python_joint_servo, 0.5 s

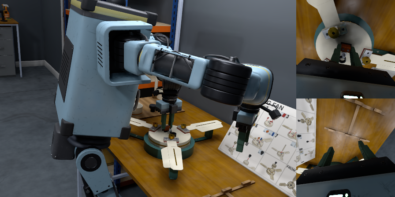R joints 103 73 -107 115 -96 77 -88, 381 -379 205, 0 0 -100, -76 -65 0, 74. L joints 89 13 -113 113 69 -72 26, 284 17 99, 0 0 -100, 98 18 0, 27. Torso joints 506. Base. Camera -259 -1112 668, 34 88 -34, 94 -34 6
right.servo_j([1.796, 1.267, -1.862, 2.010, -1.669, 1.340, -1.530])
right.gripper.move(0.074)
left.servo_j([1.552, 0.231, -1.967, 1.981, 1.202, -1.261, 0.460])
left.gripper.move(0.027)
torso.move(0.506)
base.move(0.000, 0.000, 0.000)

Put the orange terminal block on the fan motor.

right.servo_j([1.800, 1.268, -1.859, 2.008, -1.667, 1.341, -1.533])
left.servo_j([1.540, 0.217, -1.998, 1.950, 1.181, -1.230, 0.460])
left.gripper.move(0.014)
torso.move(0.505)
